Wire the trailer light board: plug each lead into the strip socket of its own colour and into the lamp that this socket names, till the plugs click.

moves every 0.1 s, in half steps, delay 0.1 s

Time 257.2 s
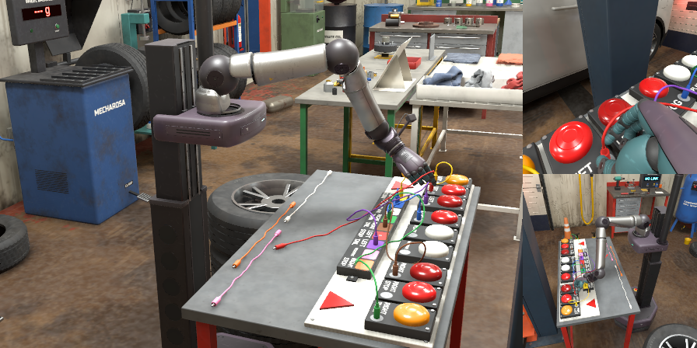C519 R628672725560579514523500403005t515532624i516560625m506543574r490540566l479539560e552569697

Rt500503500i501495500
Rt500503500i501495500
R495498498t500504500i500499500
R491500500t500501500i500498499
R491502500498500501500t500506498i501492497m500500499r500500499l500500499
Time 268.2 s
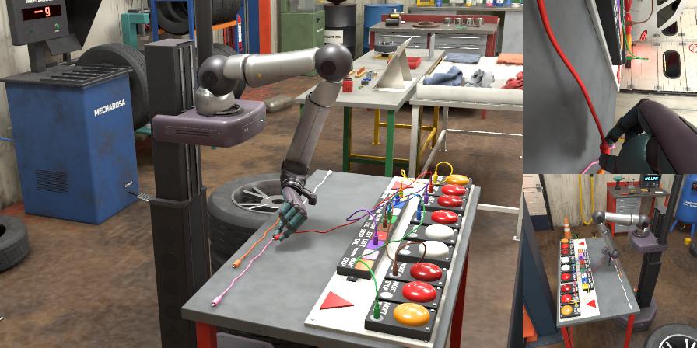C519 R508682648442564450556486418000t512535624i516557626m507544564r490540557l479540552e544569673

R499498498
R506488499503502492500r500502499l500501499
R514476497505504484500
R528464497510506472500
R538460496516508465500
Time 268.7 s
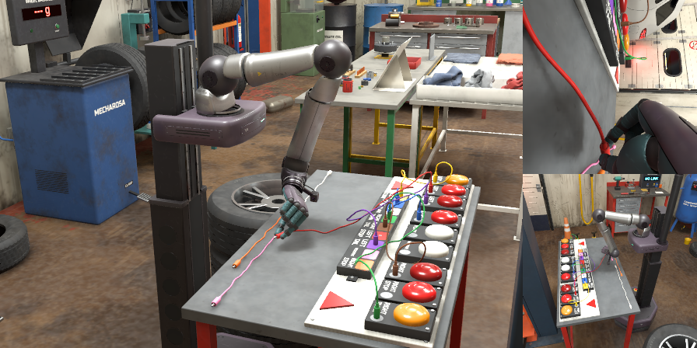C519 R510679648445569452553485417001t512536624i516557626m507545563r490542556l478542551e543564671

R551458494519510459500
R562460493520510456500
R570460491519510454500
R577462492519510454500
R581464492519510454500e443430475
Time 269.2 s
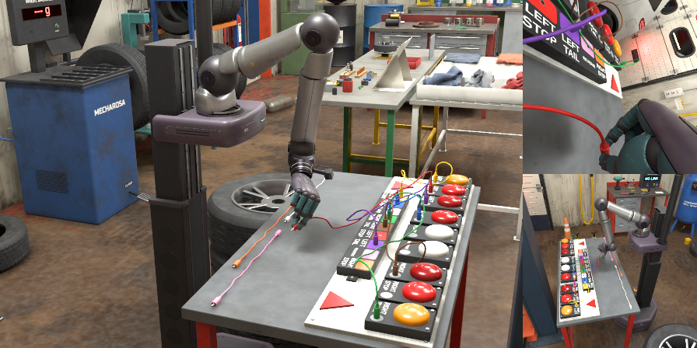C519 R524672648466588466543482411001t512536624i516557626m507545563r490542556l478542551e533546666

R584464493519512454500e443438475
R587466494519512454500t503514495
R587466494521510453500
R584470493521510453500
R581470492519510454500
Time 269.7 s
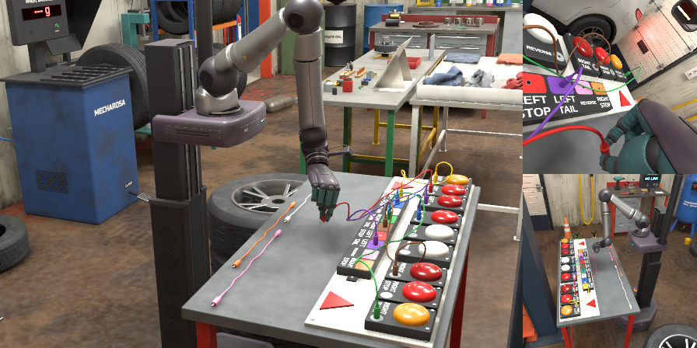C519 R542666647493598480530483406001t511536624i516557626m507545563r490542556l478542551e522535662

R577472492519510454500
R571474493519510454500
R564478494519510454500
R557486493521512453500e465510457
R549494495521512453500e464522447
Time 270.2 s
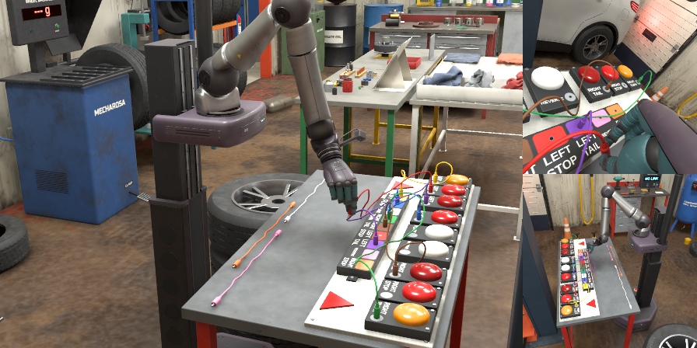C519 R558661646523597493518488402001t511536624i516557626m507545563r490542556l478542551e515533657

R543504496521512453500
R537514497519510454500
R532528497519510454500
R525542496518510457500
R517552498518510460500
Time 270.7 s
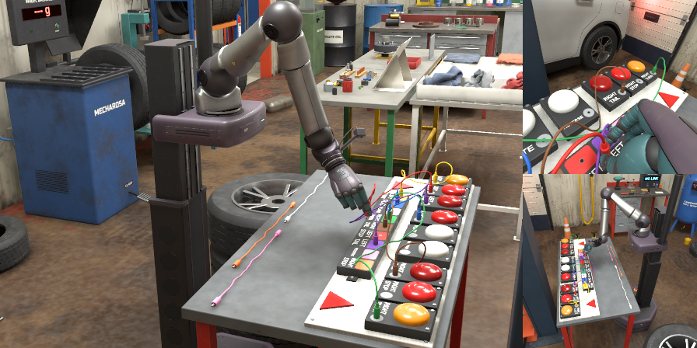C519 R567664646552585503508498400001t511536624i516557626m507545563r490542556l478542551e510543644

R509550500512506471500
R505540502t504515496
R501524502
hold
R498504501
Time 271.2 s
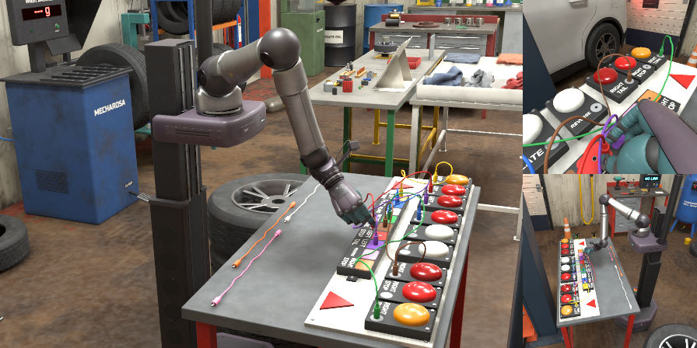C519 R569672646562578506506503400001t511536624i516557626m507545563r490542556l478542551e509555638

hold
hold
R505500502
R513504503501500502500
R522506504503500501500
R527508504504500503500
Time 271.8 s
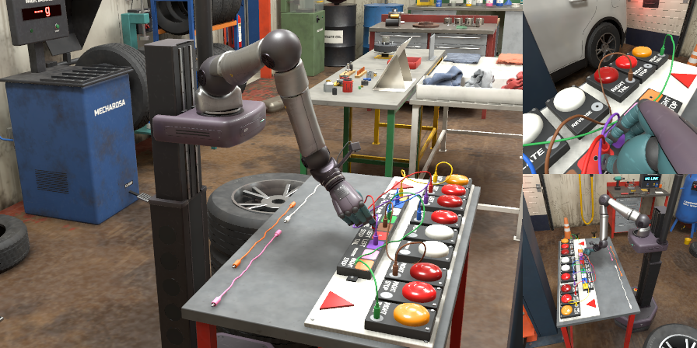C519 R571673646562578506506503400001t511536624i516557626m507545563r490542556l478542551e510556638

R524508503
R517510503
R510508502
R503508501
hold
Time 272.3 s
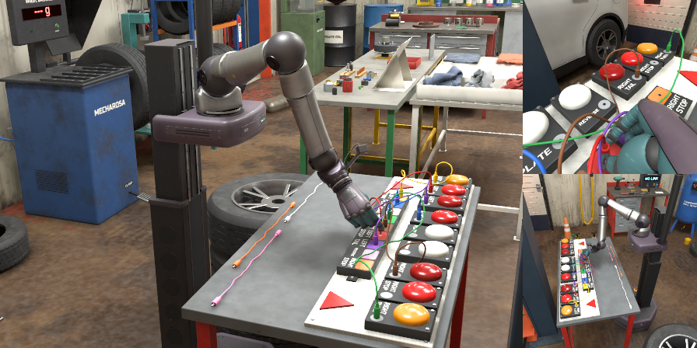C519 R575674646561579507506504400001t511536624i516557626m507545563r490542556l478542551e512557639

hold
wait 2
R498498501499500503500
hold
R499504503498500505500
R499512503
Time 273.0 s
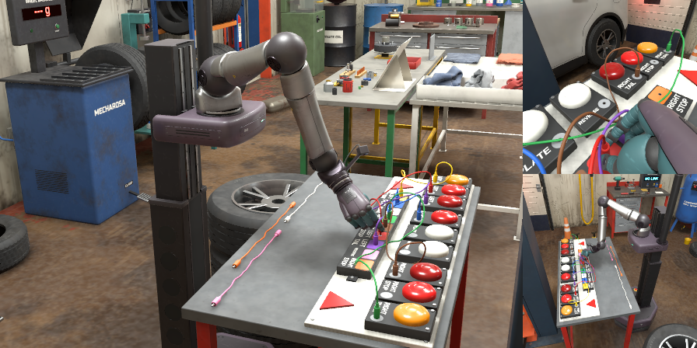C519 R575675646560580507506504400001t511536624i516557626m507545563r490542556l478542551e513557640

R499516503494500501500
R496516502490500498500
R496514502490500498500t503518494i502485495
Rt503521492i503483493
Rt503523491i504480492
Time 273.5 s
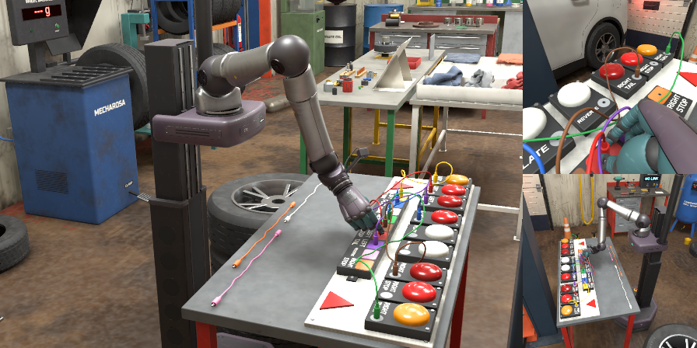C519 R574677646560580503506499400001t512536625i516557626m507545563r490542556l478542551e515560641

Rt503525490i504477491
Rt503526489i502475489
Rt504526488i499475488
Ri503474488
hold
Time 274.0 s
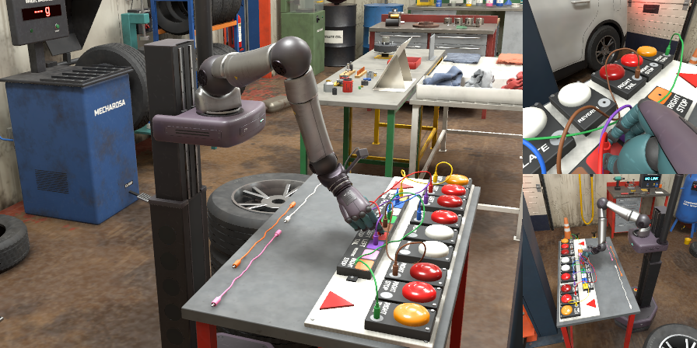C519 R575677646560580502506499400000t510537624i516557626m507545563r490542556l478542551e516560641

hold
R497504499t503514495i502487495
R497502499502500499500t499500500i499500500
R497502499503500496500t500498500i499502500
R497498499t500496500i499504500
R497482499t502491500i499510499m500500502r500499502l500499501
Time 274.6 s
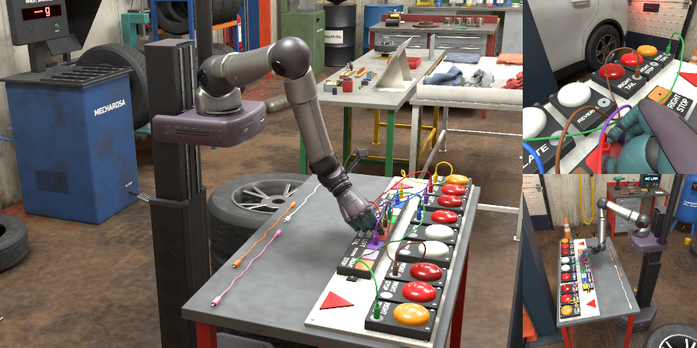C519 R575677646561579503506500400004t510534624i516559626m507545563r490542556l478542551e515561640

R496464500t504491500i499509499m500498506r500497503l500499503
R496466502t504495500i499505499m500499504r500499506l500499503
Rt503500501i499500500m500499506r500499504l501499506
R498492501i500498500m500500507r500500506l501498506
Rt501509498i501492498m500500505r500500503l501499503
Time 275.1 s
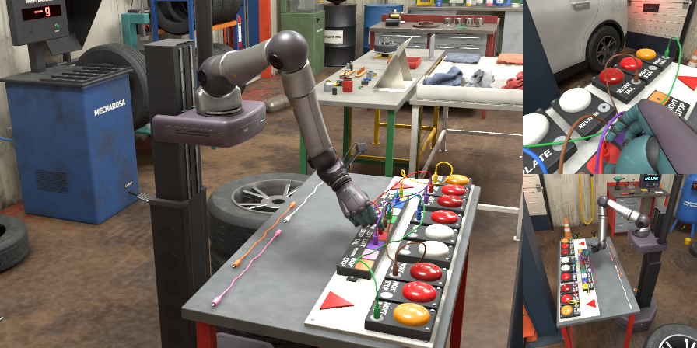C519 R574673646561579503506500400013t514527625i515567626m507543571r490540563l479539558e514556641

Rt502516496i503484496m500500499r500501499l500500498
Rt501512497i501489497r500500497l501500497
Rt500503500i500498500m500500497r500500497l501501497
Rt500494502i499507502m500500497r500500497l501501498
Ri499506502r500501499l500501499
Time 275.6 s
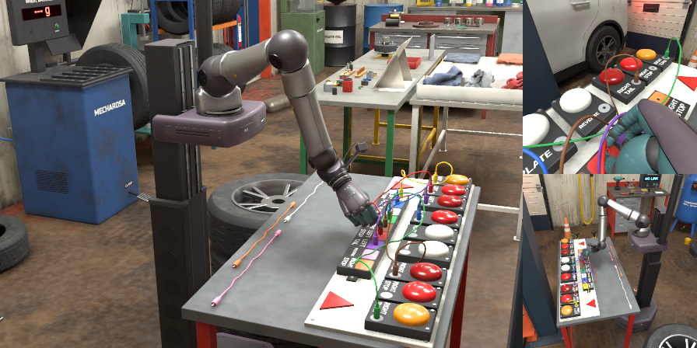C519 R574673646561579503506500400000t515536623i516558624m507544569r490540561l479540555e514556641

R499498498t499496501i499504501m499500500r500500501l500500501
R498496496t500499500m499500503r500500503l500499503
hold
R499496498m500500503r500500502
Rl500500501
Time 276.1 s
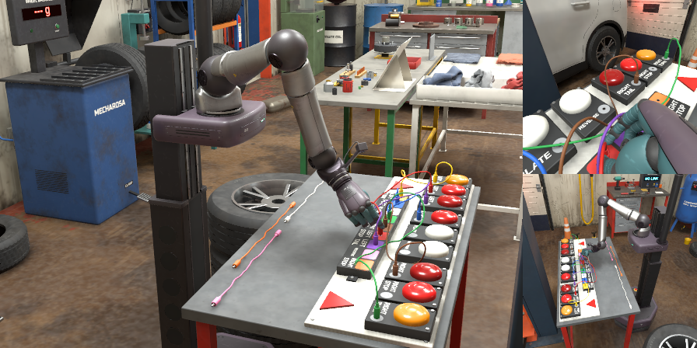C519 R574672645561579503506500400006t515533624i515562625m506543572r490541564l479539558e513556641

Rr500500501
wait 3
Rt500502500i500498500
Rt500505499i501495499m500500498r500500499l500500499
Rt500505499i501494499m500500497r500500497l500500498
Rt500504499m500500497
Rt500503499m500500497r500500497l501501498
